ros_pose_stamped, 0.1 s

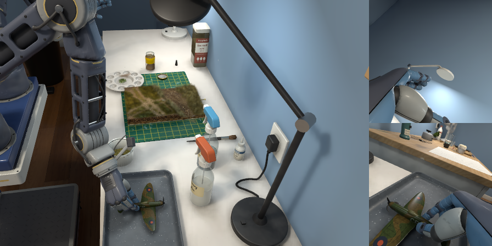R 590 -331 776, 50 -7 -86, -6 -100 4, 1, tips 14 29 104, 14 46 105, 5 38 53, -9 36 47. L 536 442 1039, 89 -42 17, -33 -86 -38, 81, tips 13 10 103, 18 -89 104, 3 -89 105, -11 -90 102. Camera 588 -831 1458, 19 76 -63, 98 -20 5
right_pose: {position: {x: 0.5905, y: -0.3313, z: 0.7756}, orientation: {x: 0.964, y: -0.022, z: 0.262, w: 0.028}}
right_gripper: {position: 0.0008}
right_thumb: {thumb_x: 0.0139, thumb_y: 0.0288, thumb_z: 0.1043}
right_index: {index_x: 0.0144, index_y: 0.0465, index_z: 0.1052}
right_middle: {middle_x: 0.0052, middle_y: 0.0379, middle_z: 0.0527}
right_ring: {ring_x: -0.0090, ring_y: 0.0358, ring_z: 0.0472}
left_pose: {position: {x: 0.5364, y: 0.4417, z: 1.0387}, orientation: {x: 0.590, y: -0.262, z: 0.764, w: 0.016}}
left_gripper: {position: 0.0806}
left_thumb: {thumb_x: 0.0126, thumb_y: 0.0103, thumb_z: 0.1033}
left_index: {index_x: 0.0178, index_y: -0.0890, index_z: 0.1043}
left_middle: {middle_x: 0.0033, middle_y: -0.0895, middle_z: 0.1053}
left_ring: {ring_x: -0.0106, ring_y: -0.0901, ring_z: 0.1021}

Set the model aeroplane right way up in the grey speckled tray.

right_pose: {position: {x: 0.5910, y: -0.3310, z: 0.7693}, orientation: {x: 0.964, y: -0.022, z: 0.263, w: 0.028}}
right_gripper: {position: 0.0006}
right_thumb: {thumb_x: 0.0151, thumb_y: 0.0398, thumb_z: 0.1006}
right_index: {index_x: 0.0157, index_y: 0.0362, index_z: 0.1012}
right_middle: {middle_x: 0.0052, middle_y: 0.0374, middle_z: 0.0533}
left_pose: {position: {x: 0.5364, y: 0.4415, z: 1.0387}, orientation: {x: 0.590, y: -0.262, z: 0.764, w: 0.015}}
